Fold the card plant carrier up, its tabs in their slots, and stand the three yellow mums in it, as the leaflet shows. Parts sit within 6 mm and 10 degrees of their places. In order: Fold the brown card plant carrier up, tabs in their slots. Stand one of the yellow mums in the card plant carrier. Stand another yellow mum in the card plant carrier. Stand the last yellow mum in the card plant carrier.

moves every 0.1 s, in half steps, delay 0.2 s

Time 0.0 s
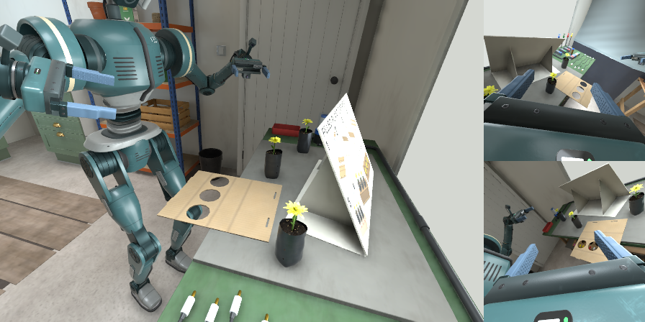C528 R430525368584527547535537414110e335564364 L507524471518519404402495480110e450553569

hold
R500494500 L500494500
R500480500e500482500 L500480500e500482500
R500466500e500464503 L500466500e499464498
R500462500e498458504 L500462500e497458500
R500472500e500470503 L500472500e497468500
R500486500e500486500 L500486500
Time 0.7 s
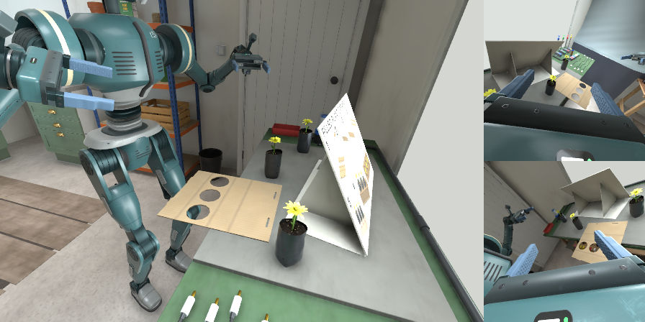C528 R430520368584527547535537414110e335560364 L507519471518519404402495480110e451549569

Re500496500
hold
hold
B501499500
B504495500
B508489500
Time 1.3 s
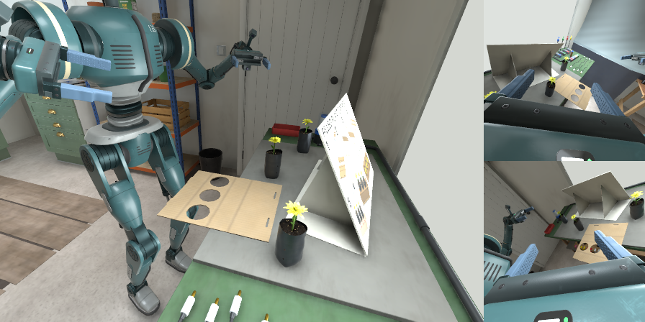C528 R430518369584527547535537414110e335556364 L507516471518519404402495480110e450545569

B513483500
B517479500
B520474500
B523470499
B526467499
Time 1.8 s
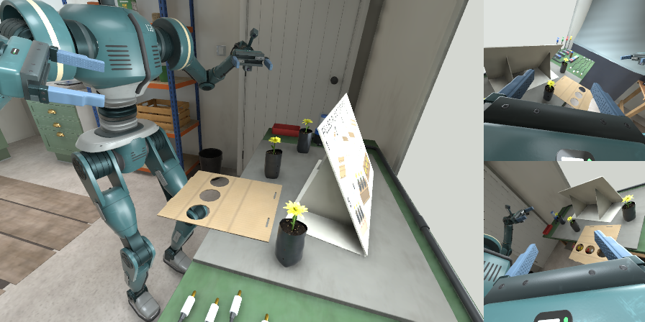C528 R431518359584527547535537414110e335556356 L508516461518519404402495480110e451545561

B528465500
B529463500
B529462500
B529463499
B528464500
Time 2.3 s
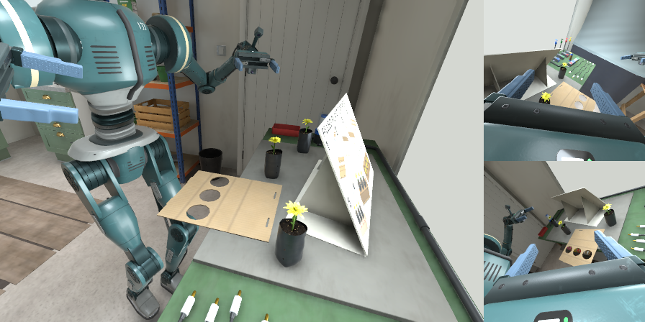C528 R433518333584527546535537414110e338556329 L511516436518519403402495480110e455545533

B527466500
B524469500
B521473499
B518477500
B514482500
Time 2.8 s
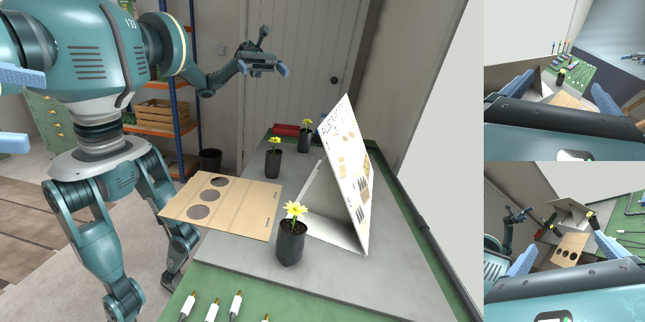C528 R436518313584527546535538414110e340556311 L513516415518519404402495481110e457545515

B510487500
B506493500
hold
hold
hold
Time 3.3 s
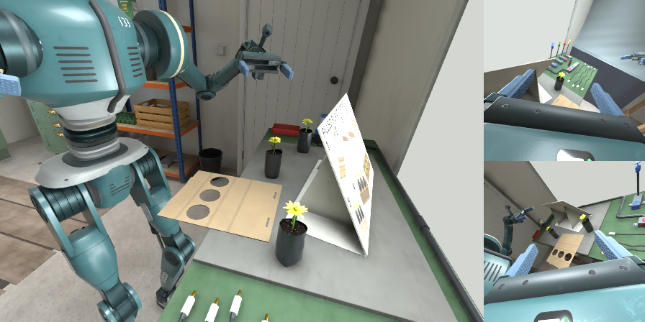C528 R437518304584527546535538414110e342556300 L514516406518519403402495481110e458545504

hold
hold
hold
hold
R519520508494492499478 L498526481514504499491
R538542517489484498460 L498550461529510498483
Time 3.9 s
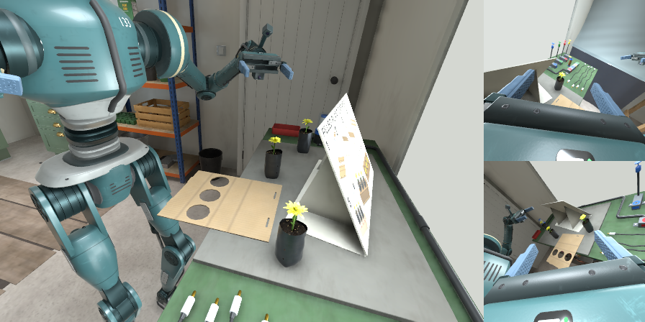C528 R437518304584527546535537414110e342556300 L514516406518519403402495481110e458545504

R549554521487480500461 L498562451536512498500
R545550519489482498500 L499558456533510497500
R525530513493488500500 L498538474520506497500e537462499
R508510504497496500500 L500514493509502498500e513514487
Le500546480
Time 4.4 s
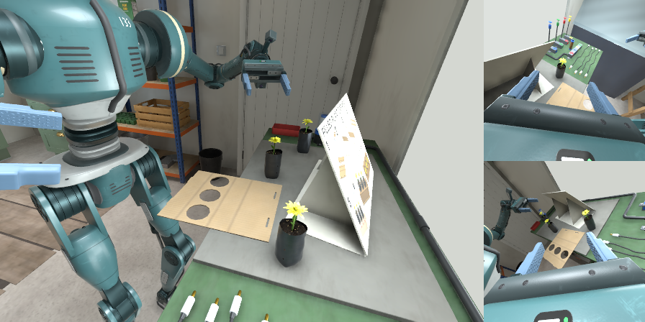C528 R446527308578530554546530417078e346556297 L514528397512540409401500487093e469531507

L498498501e499550476
R505506504498498501478 L496504495503502500491e505540476
R524528512493490500500 L491526482514506499500e526496485
R545550519487482500500 L484550469529510498500
R558564524483476498500 L479560469535512496500
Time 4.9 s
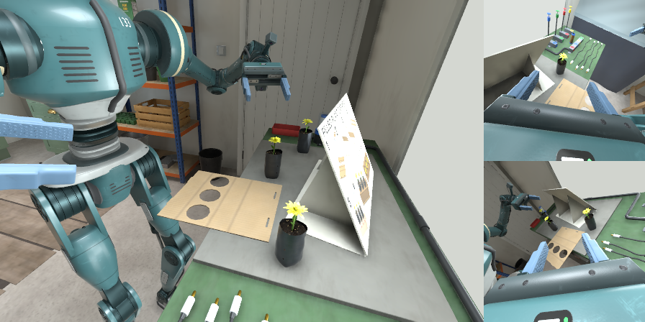C528 R448529309576532556549528418060e348556295 L513530395510544411401501489087e473538501

R562572526483474498500 L471560475535512496500
R566576530482472499500 L463560481536510498500
R569580531479470499500 L457560483536510498500
R571582531479468499500 L452560484536512498500
R571584531479468499500 L451558485534512499500
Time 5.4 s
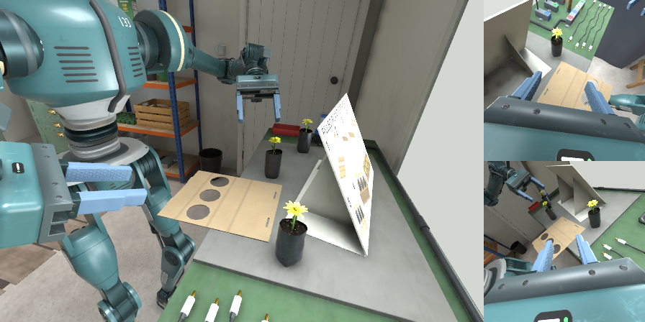C528 R462545314564539566565518426044e361558292 L507544389505567426400506499084e484527499

R571584531479470499500 L450558488536512498500
R569582528479470499500 L447558490536512498500
R566582527480472497500 L441558492536512498500
R559584528483478498500 L436556496535512496500
R540584530489486498500e548514534 L427554503535512496500
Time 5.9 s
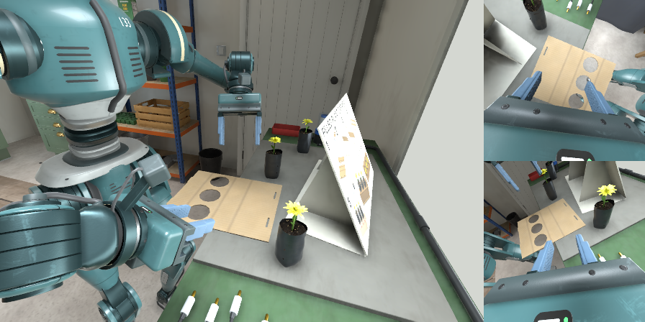C528 R481567322545552573584505446044e385560293 L494560385500587451401506511084e493539482

R523578527494494499500 L420554508534512499500
R511548517 L413554511534512499500e515520428
R504518505 L410554513533512497500e526500425
L420556513530510497500e528490428
L434564513526508498500e518494438
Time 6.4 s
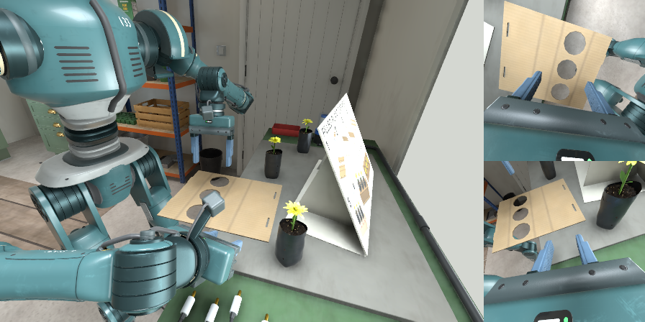C528 R491586329536557574590500456044e397563299 L474575386499598481403503523084e497548463

R500498500 L460576510517506499500e501506472
L480574507508504501500
L491548504
hold
L500502500
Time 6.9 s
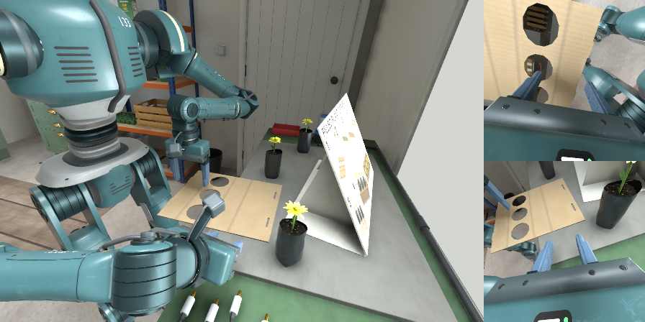C528 R491586329537557573590500455044e397563299 L460594389500600500405500530084e499549452

hold
hold
L500502500
L498516501500498500500
L498530501500496500500
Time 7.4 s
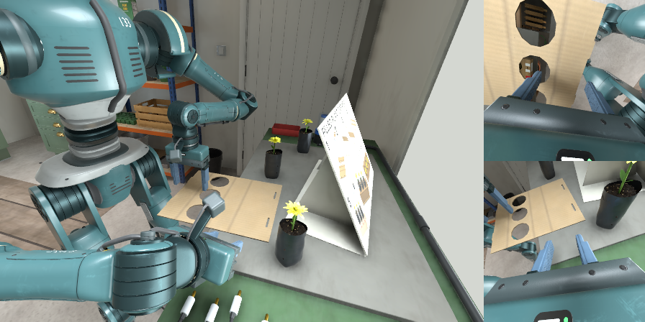C528 R491586329537557573590500455044e397563299 L460595389500600500405500530084e498549453

L498534501
L498530501500500500467
L498518501
hold
hold
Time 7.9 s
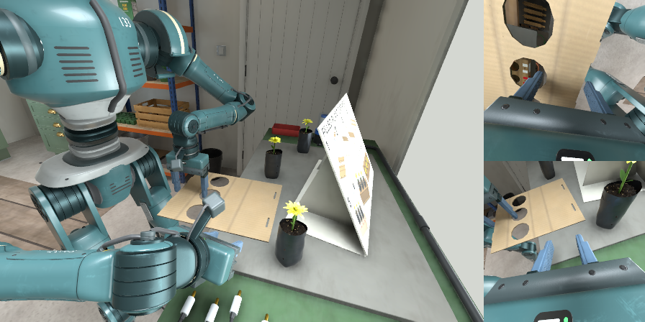C528 R491586329537557573590500455044e397563299 L460602389500600500404500529076e497551454

hold
hold
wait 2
L485500481500506500500
L474500462500512500500
L466500453500516500500
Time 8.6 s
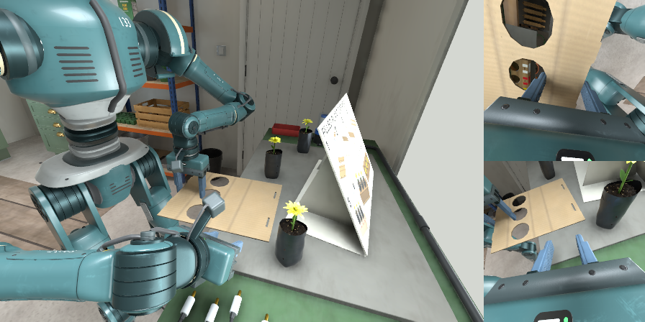C528 R491586329537557573590500455044e397563299 L459602388500600500405500530065e496552453

R500502500 L469500453500516500500
R500516500 L468500454500516500500
R502532499500502500500 L470498457500514500500
R500540497 L481498472499510498500
R500540497500502500500
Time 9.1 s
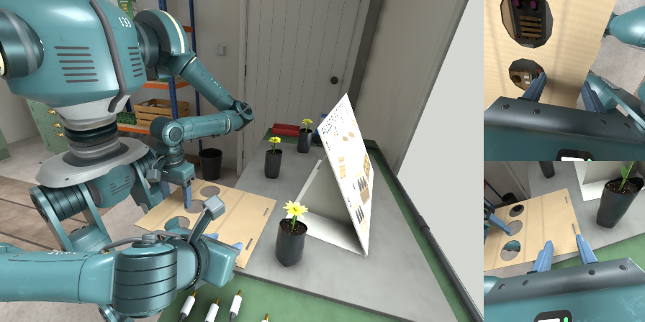C528 R491588329537557573589500455044e396563300 L451602377500600500409500542065e494555439

R500534500
R500528500
R500522500 L500500500
R500518500
R497522500
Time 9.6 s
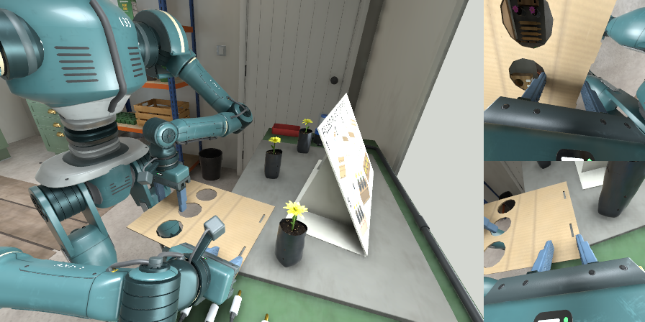C528 R491597328538557573589500454044e396565302 L449602375500600500411500545065e493556435

R497526500
hold
hold
hold
R494530499 L500494500508498517500
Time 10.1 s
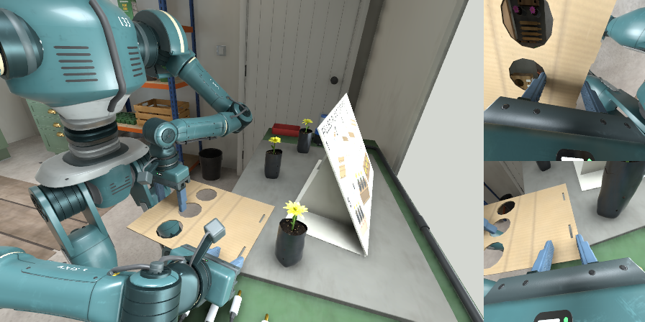C528 R492597328538555574589500454044e397565302 L449602375501600500411501545065e493556435

R494534499 L498488501516498531500
L498486501518498537500
L500488500518498537500
L500488500519498538500
R493534500 L502488499519498538500
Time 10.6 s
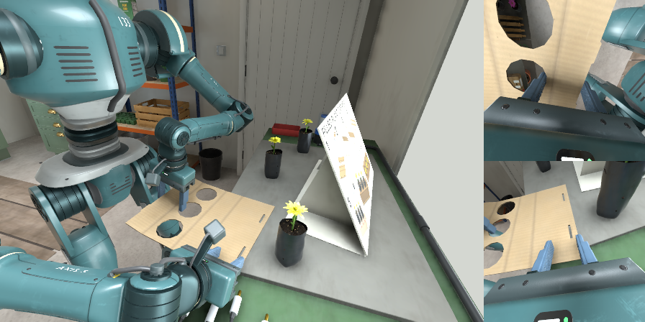C528 R492597328539554575589500454044e397565302 L449599375481598509413479544065e494555435

L502488499519498538500
L502490499519498538500e503496490
L504490499519498538500e509488486
L504490499519498535500e505492486
hold
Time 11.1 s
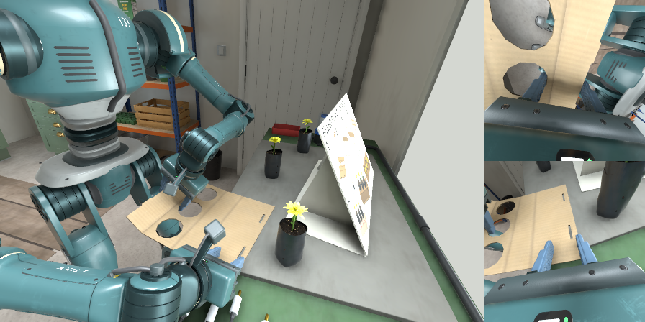C528 R492597328539554575589500454044e397565302 L450596374451584524425445538064e495554434

L498500501503498500513
L494502505493498485500
L491502504488498474514
L494506502486500468500
L496508501486500468503
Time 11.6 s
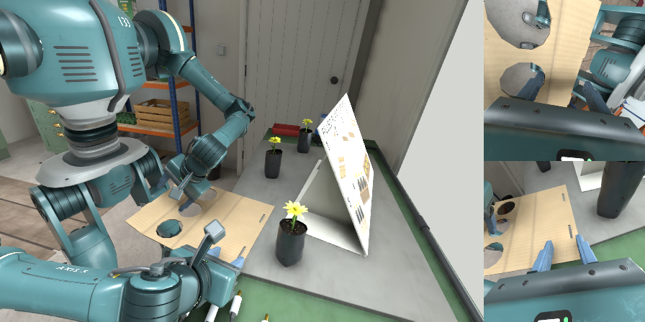C528 R492597328539554575589500454044e397565302 L449595375447580526428441536080e496553433

L498512501485500467500
L503514500483500465500
L506516498483500465500
L511518494483500465500
L514518492482500463500
